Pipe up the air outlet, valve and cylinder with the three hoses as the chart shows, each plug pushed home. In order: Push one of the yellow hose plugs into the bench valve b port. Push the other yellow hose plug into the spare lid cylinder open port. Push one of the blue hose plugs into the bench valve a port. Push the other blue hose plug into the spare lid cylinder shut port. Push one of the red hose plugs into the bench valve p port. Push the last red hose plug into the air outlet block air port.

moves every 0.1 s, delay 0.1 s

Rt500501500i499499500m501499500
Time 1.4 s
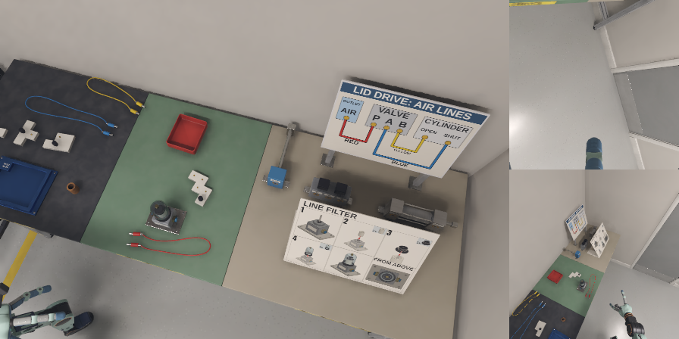C566 R365763266575564516543471414142t500418647i571541647m429541647e238693244

Rt500503500i495497501m505497501
Rt500521506i479488506m521488506
Rt500531507i479488505m521488505
Rt500531506i479488504m521488504
Rt500535499i479488501m521488501
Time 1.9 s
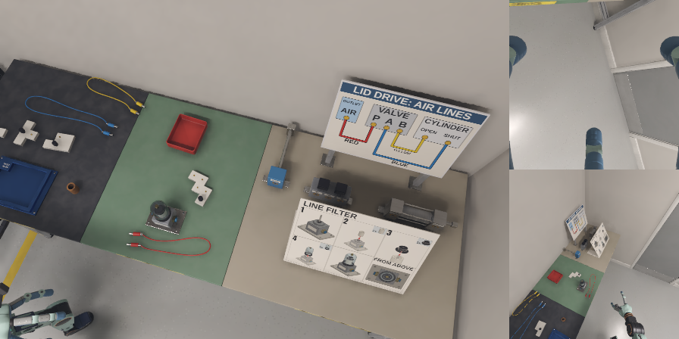C566 R365763266575564516543471414102t500443653i552530652m448530652e238693244

Rt500538493i479488499m521488499
Rt500537488i479488498m521488498
Rt500534482i480488495m520488495
Rt500531478i485491495m515491495
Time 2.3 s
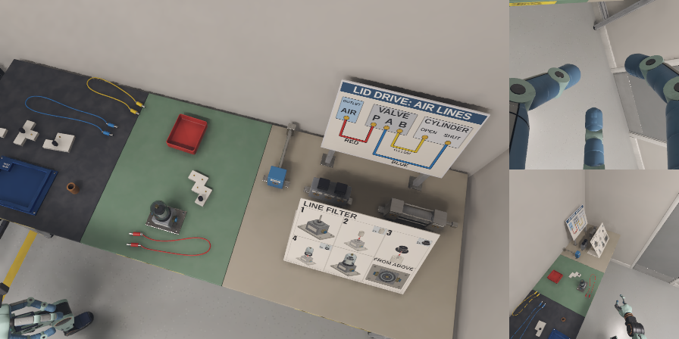C566 R365763266575564516543471414042t500484647i530517652m470517652e238693244

Rt500526475
Rt500521477i496498498m504498498
Rt500515480
Rt500508484
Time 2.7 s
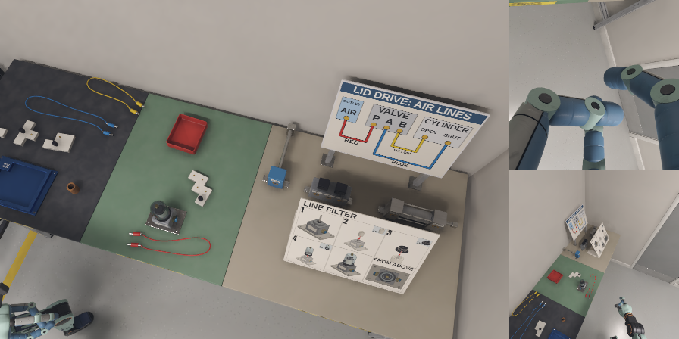C566 R365763266575564516543471414022t500520619i516509647m484509647e238693244

R500503500
R500509500t500500495e500508500
R499516500t500499495e499517500
R498521499500500500500e499521500
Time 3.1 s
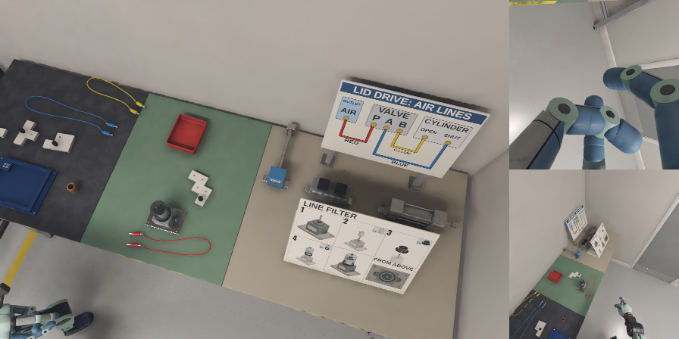C566 R366766266575564516543471414027t500528602i515509646m485509646e238696244

R499523499e502520501
R502524500e502519501
R502521501e501519500
R500518501t500500501e500519500
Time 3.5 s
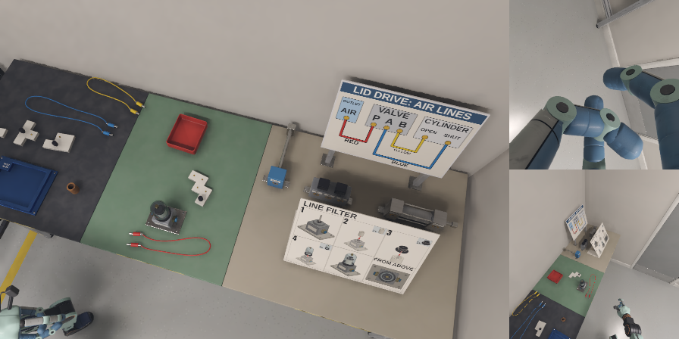C566 R365776266575564516543471414026t500527599i515509646m485509646e239705244

R499518500e499519500
R500519500t500501501e500518501
R501519500t500501501e501518501
R501519500t500501502e501519501
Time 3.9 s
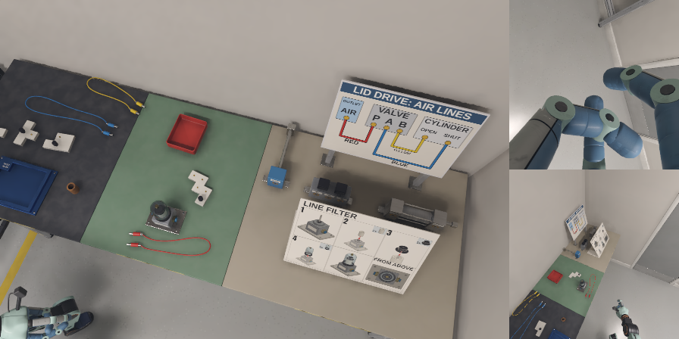C566 R365783266575564516543471414026t500527600i515509646m485509646e238711244

R500519500e500519501
R500517500e498520501
R500510500t500500501e496518501
hold
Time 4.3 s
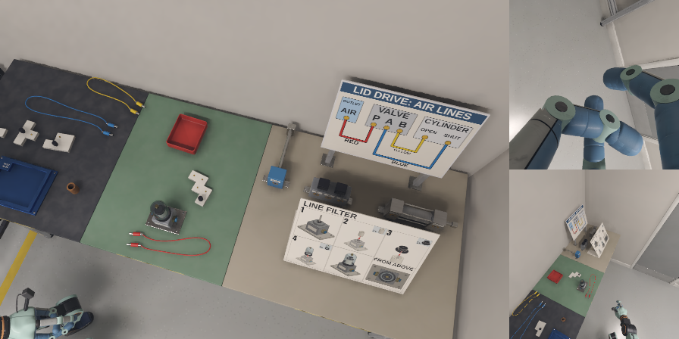C566 R365792266575564516543471414027t500529602i515509646m485509646e238720245

hold
hold
hold
hold
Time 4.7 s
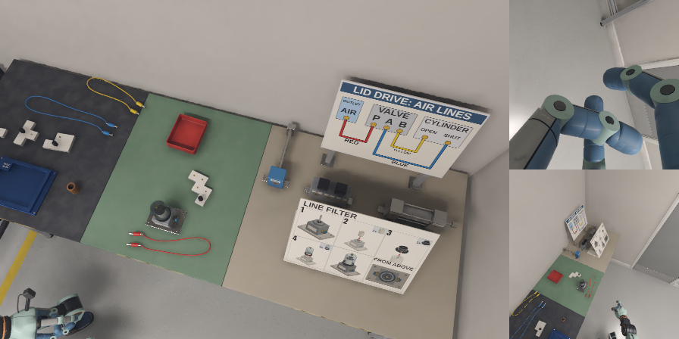C566 R365792266575564516543471414027t500529603i515509646m485509646e238722245

B501500501
B505502507
B511506518
B518511529
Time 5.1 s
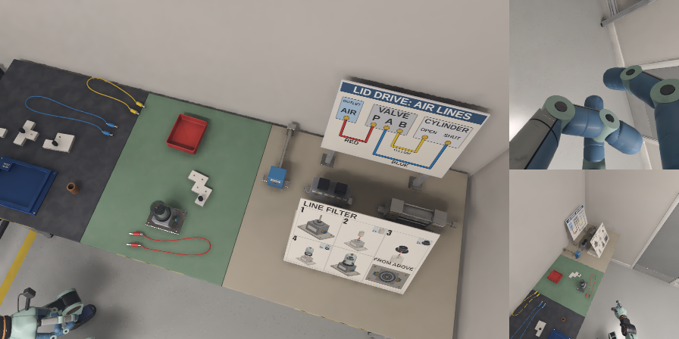C566 R366792268575564517544471415027t500529603i515509646m485509646e239722246

B525515540
B531518549
B536521557
B540523565
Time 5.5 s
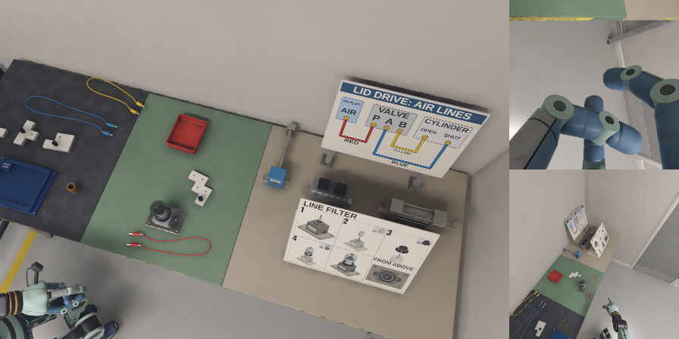C566 R369792293572564527555471421027t500528603i515509646m485509646e247722255

B543526571
B546528574
B547529576
B547529577
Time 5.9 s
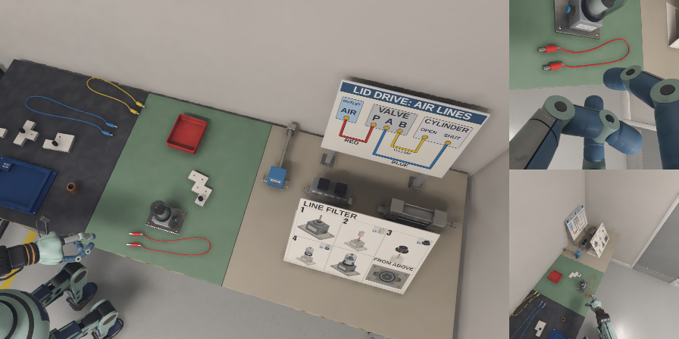C566 R369793328566564540569471433027t500529603i515509646m485509646e255722266

B546529577
B545527574
B542525569
B539523563
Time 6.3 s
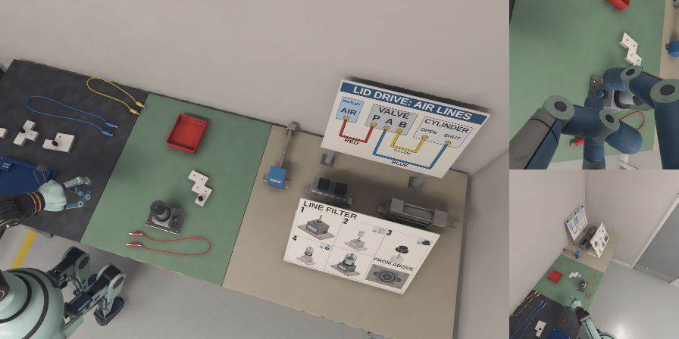C566 R357793375553564556584471453027t500528603i515509646m485509646e264722287

B535521556
B529517547
B523513538
B517509527
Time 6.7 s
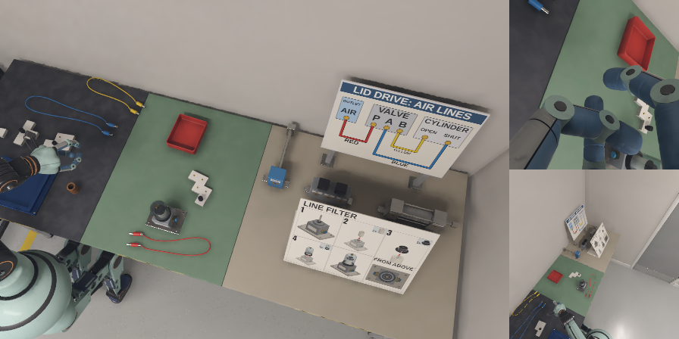C566 R345793400544564563590471466027t500529603i515509646m485509646e266722297

R499500499 B510506516
B504502506
hold
hold
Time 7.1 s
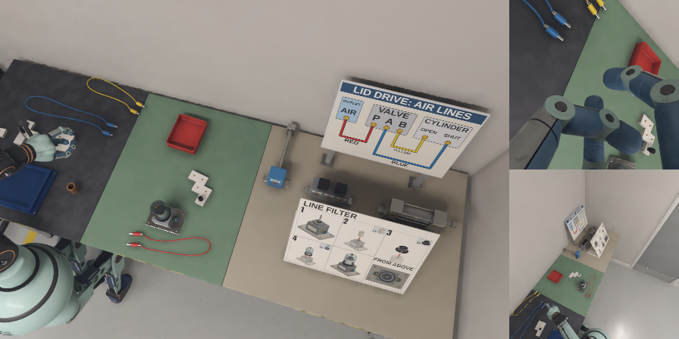C566 R339793408541564565591471472027t500528603i515509646m485509646e266722301

hold
hold
hold
hold
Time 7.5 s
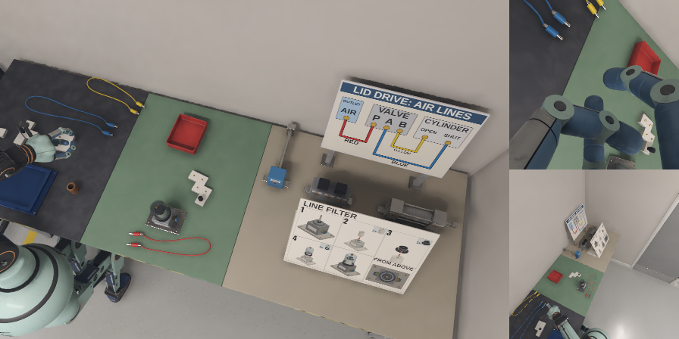C566 R339793408540564565591471472027t500529603i515509646m485509646e266722301

R501499507497496498500
R502499514492490495500
R504501521488485492500
R505503525486481490500
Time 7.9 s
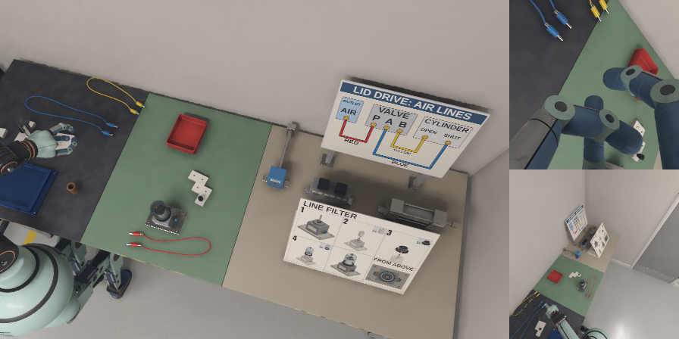C566 R340793412537567564592465483027t500529603i515509646m485509646e268721304

R505506527485479489500
R505509527484478490500
R504511525484478491500
R504513524484478491500
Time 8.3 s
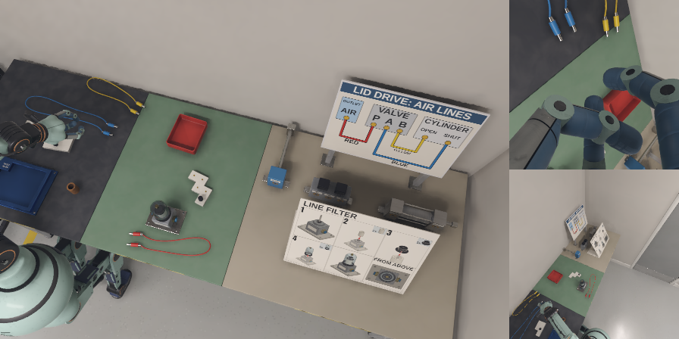C566 R342796424529577557584451522027t500528603i515509646m485509646e278719317

R505515523485478491500
R504516523485477492500
R504516523484477494500
R505516523484478494500
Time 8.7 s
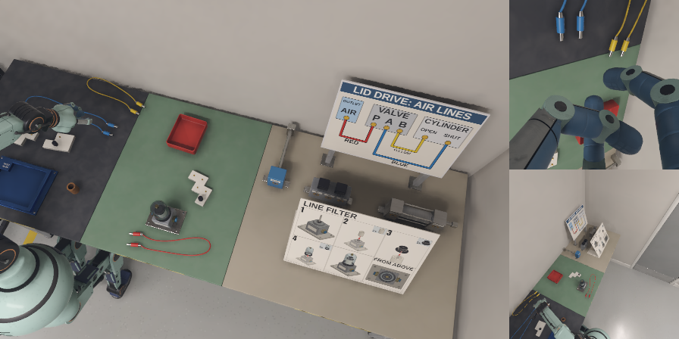C566 R343803434521586546563452561027t500529603i515509646m485509646e287720332

R506515523485478494500
R506514523485477494500
R507513523484477494500
R507513523485477494500
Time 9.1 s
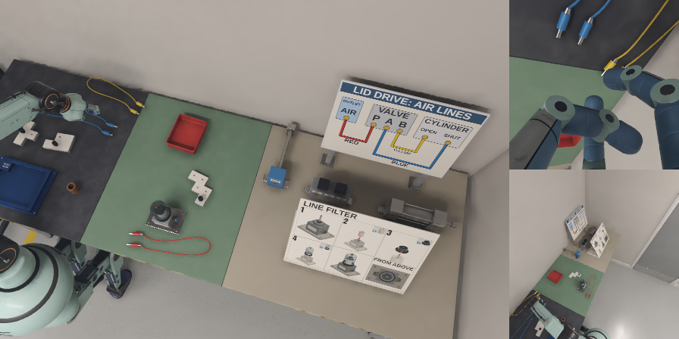C566 R346810443516594530533466588027t500528603i515509646m485509646e296725349

R508512524485477494500
R509510523485477494500
R509509522486476493500
R510510522486476493500
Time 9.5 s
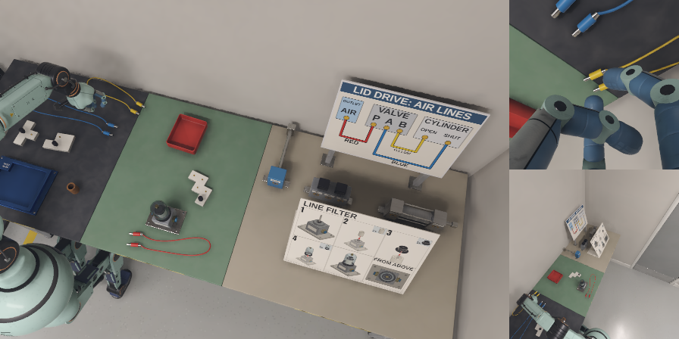C566 R350815453517598513496487599027t500529603i515509646m485509646e303734365

R509510522486476493500
R509510522486476493500
R508510520487476493500
R508511519486476493500
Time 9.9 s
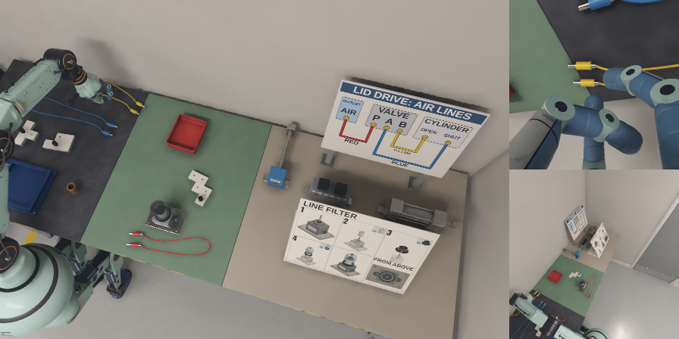C566 R354819462525597500460510591027t500528603i515509646m485509646e307747380

R507512518486477494500
R506514518486477494500
R505514514487479495500
R504513511489482496500
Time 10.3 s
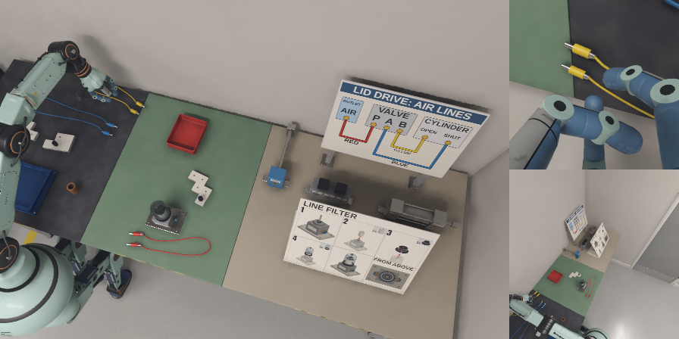C566 R357825470536593489431535563027t500528603i515509646m485509646e308765395

R504512508492488497500
R503511505495493498500
R501507502498496498500
hold
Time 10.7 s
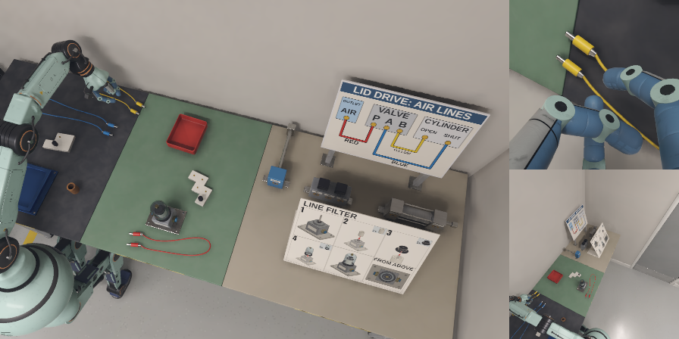C566 R359829473541590486424542550027t500529603i515509646m485509646e308771398

hold
hold
R507505498
R514512495
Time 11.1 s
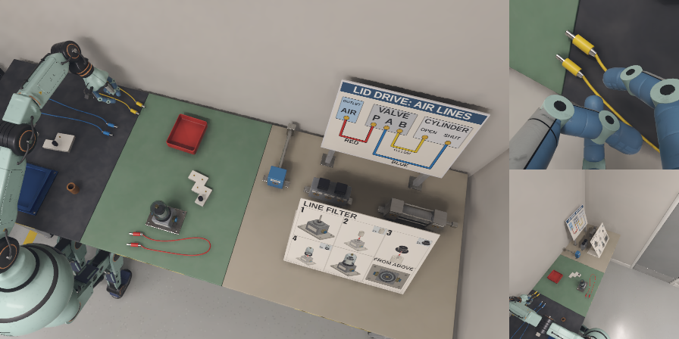C566 R360830472542590487425542550027t500528603i515509646m485509646e308771398

R517518493
R518523493
R514526494
R510527496
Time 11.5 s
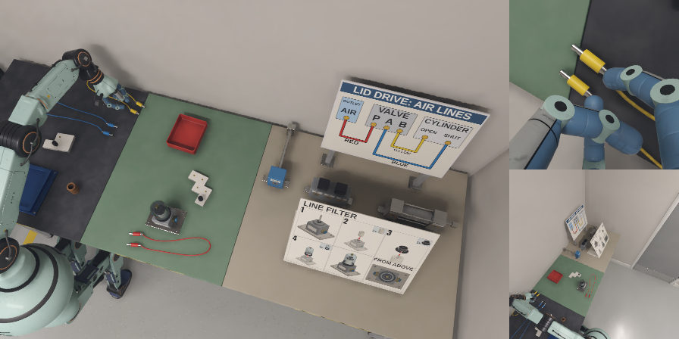C566 R366838470541590486425542550027t500529603i515509646m485509646e311771397

R505523498
R502519499
R500513500
R500513499i503505503m500502501
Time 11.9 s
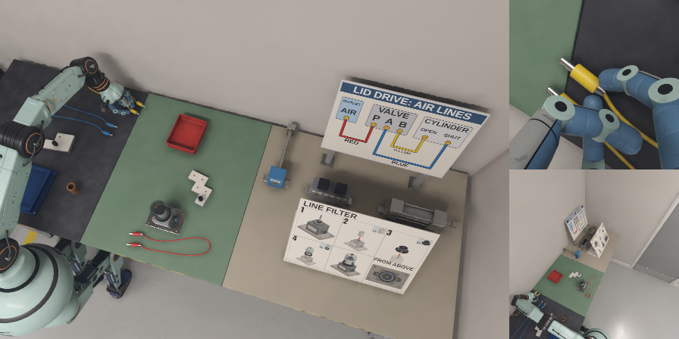C566 R368846469542590487425542550023t500528603i513505644m485506645e313773398

R502512499i504510505m501506503
R502511499499500501500i503514505m502510504
Ri503518506m504513504
R502512499t500500499i504521505m504516503
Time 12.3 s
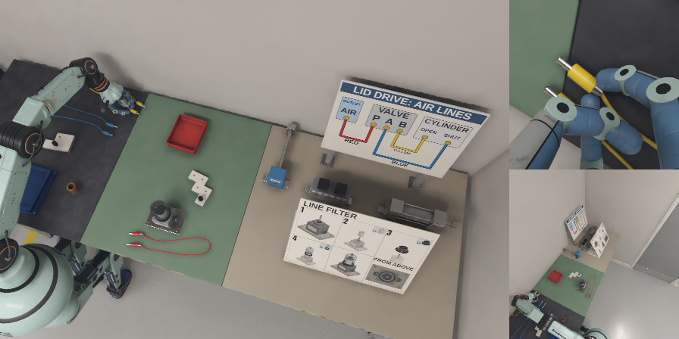C566 R368846469542590488425542551022t500528603i513504644m485506646e313773397

Rt500500498i506522505m502518503
Rt500500499i495512503m511507501
Ri480495489m520494489
Rt500500501
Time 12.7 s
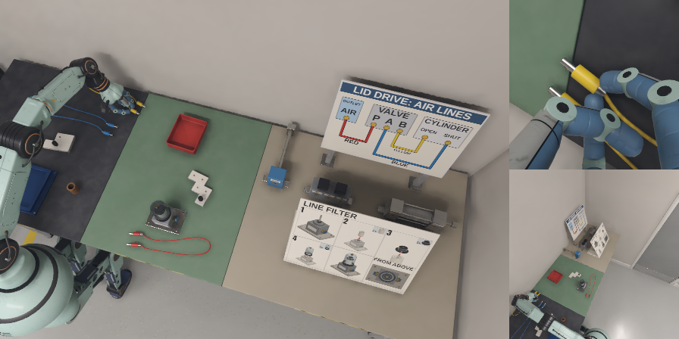C566 R368846469542590488425542551021t500528601i510507645m487507647e313772397

Ri484495489
Ri486499492
Ri487500494m517503494
hold
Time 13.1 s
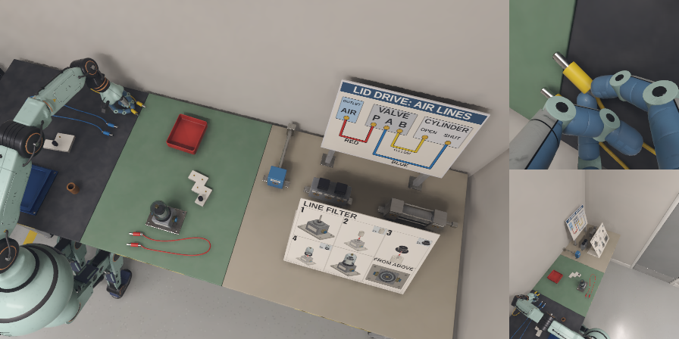C566 R368847469541590488424542550016t500528602i506502640m488500643e313773398

Rt500500499
hold
hold
hold
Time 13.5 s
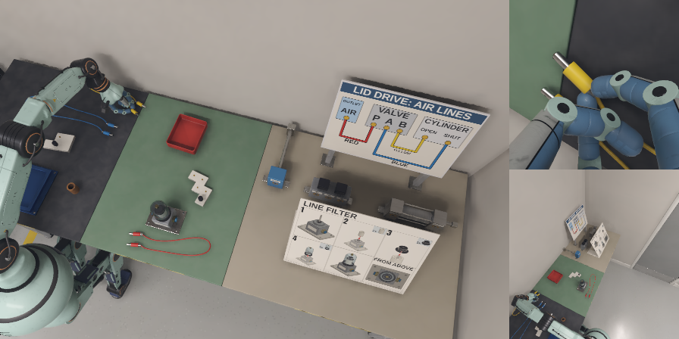C566 R368847469541590488424542550016t500528601i506502641m488500643e313773398

hold
hold
hold
hold
